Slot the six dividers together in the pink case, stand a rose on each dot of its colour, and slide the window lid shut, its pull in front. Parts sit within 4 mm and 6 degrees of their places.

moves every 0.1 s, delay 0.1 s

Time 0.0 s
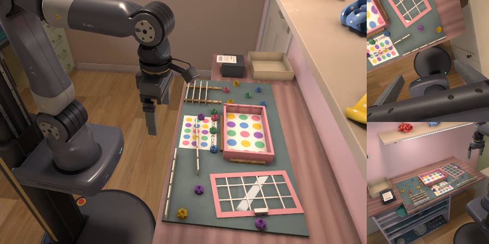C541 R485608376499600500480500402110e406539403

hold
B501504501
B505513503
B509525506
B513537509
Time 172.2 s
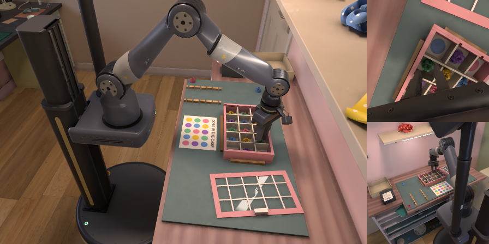C541 R572668424499600500423499436027e501566441

R505486533500484500500
R507493546500478500500
R509498553500474500500
R510500555500472500500
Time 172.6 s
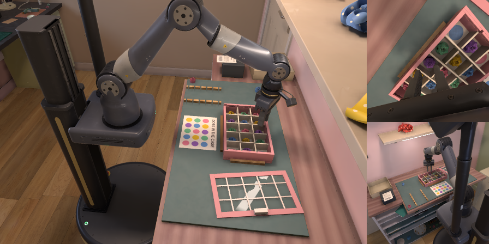C541 R575664442499600500447499416027e502565450

R509499556501472500500
R509499556501472500500
R510499556500472500500
R510500556500472500500
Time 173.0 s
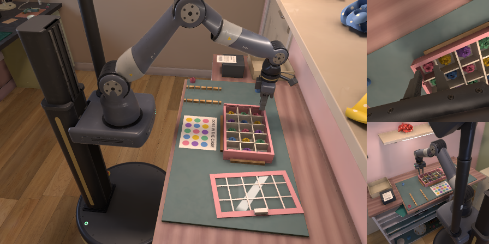C541 R580664467499600499486499401027e505569461

R509499554501473500500
R509499555501472500500
R509499555501473499500
R510500555500472499500
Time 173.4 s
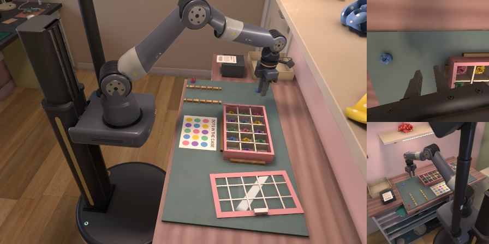C541 R585664491499600500528500404027e509575473

R509502552500473500500
R508507549501475500500
R506513538501481500500
R503516521500490500500
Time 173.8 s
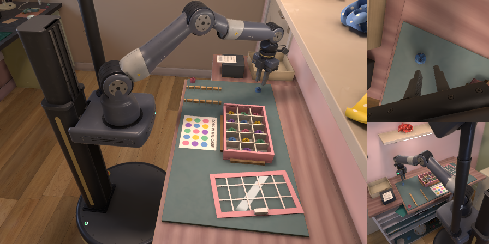C541 R589668511499600499560500420027e513586484

R501513507500496499500
R500506501
hold
hold
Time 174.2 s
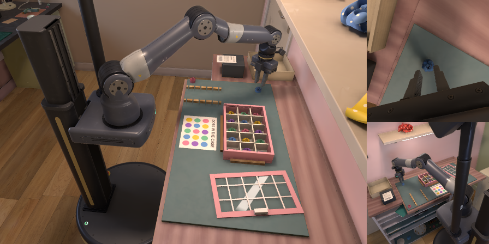C541 R589672514499600499563500422027e514589485

hold
R499506499500500500511
R499513498
R499516498
R499514499
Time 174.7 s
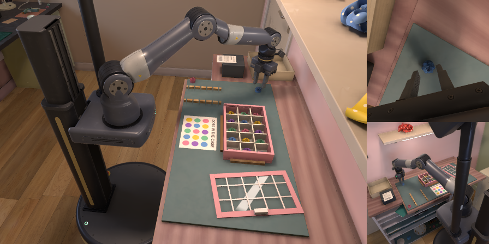C541 R589676513499600499563500422038e515591485

R498508499
hold
hold
hold
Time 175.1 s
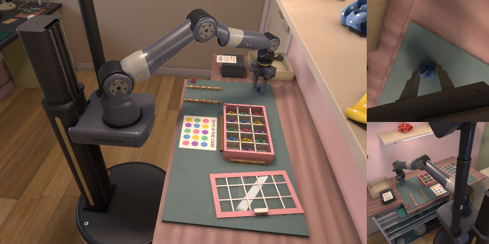C541 R589679513499600499563500422038e515591485

R500499499501500500488
hold
R499499499
hold
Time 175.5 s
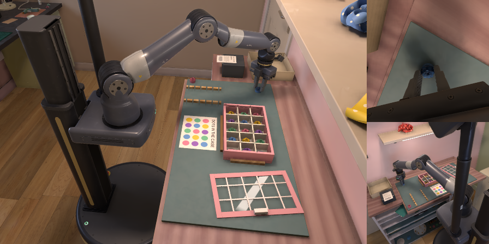C541 R589679513499600500563500422028e515591485

R499498500
R499490500
R499481498
R498470494
R497465487499500499500
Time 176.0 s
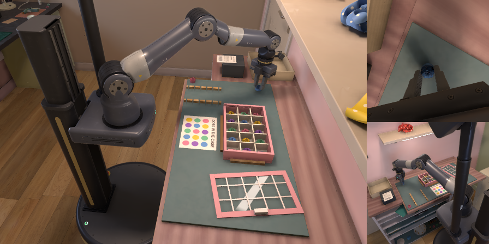C541 R589673513499600500563500422028e514588484

R494472471498500498500
R491483456497500498500
R489492447496500498500
R488497446496500497500
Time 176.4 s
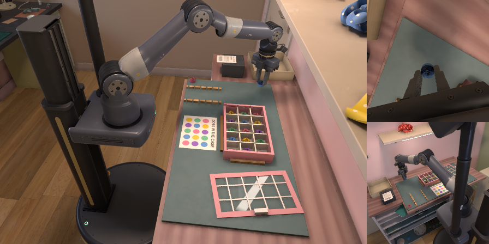C541 R586664499502600497563496422028e508576476

R489499446496500497500
R488499445496500497500
R488499446496500497500
R488498446497500497500
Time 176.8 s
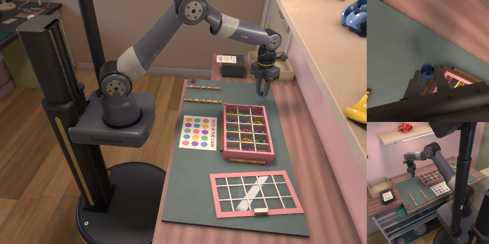C541 R581664476506599491563489423028e502567467

R489498446497500497500
R489499445496500497500
R489499447496500497500
R489499446496500497500
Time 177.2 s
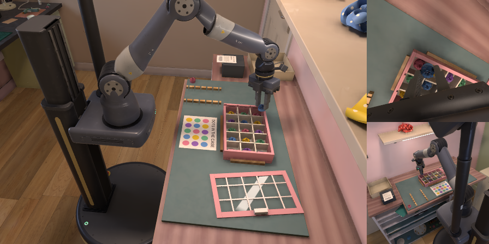C541 R577663453511598486562483424028e498561457

R489499447496500497500
R489499446496501497500
R489499447496501497500
R489500447496500497500
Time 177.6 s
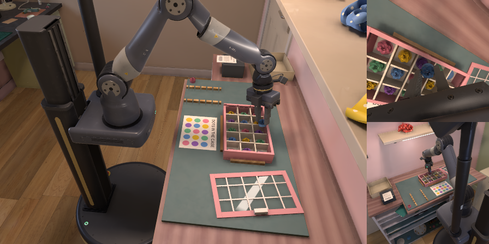C541 R572663430515597481561476424028e494558448

R492504452497500498500
R496510461497500499500
R500514475498500499500
R503514488
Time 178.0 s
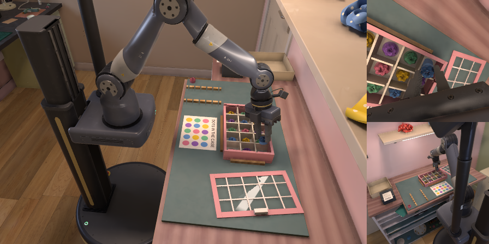C541 R570666411517596477560471426028e494560441

R502509496
hold
hold
hold
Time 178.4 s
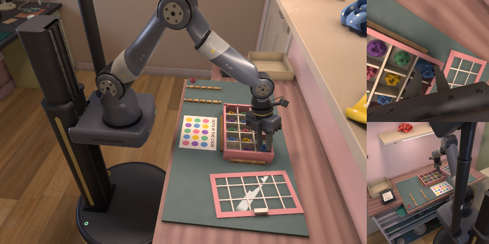C541 R570670409518596477560471426028e496561440

hold
hold
R500499501
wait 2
R499500500
hold
R498501500
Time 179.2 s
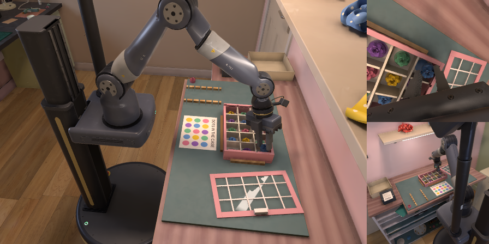C541 R571670409518596477560471426028e496562440

R498502501
R498504502
R497504503
R496503502501500501500
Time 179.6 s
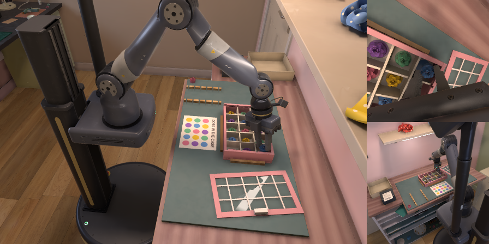C541 R570671410518596477560471426028e496562441

R497502501504500503500
R499505500508500507500
R499508499513500511500
R499509499514500511500
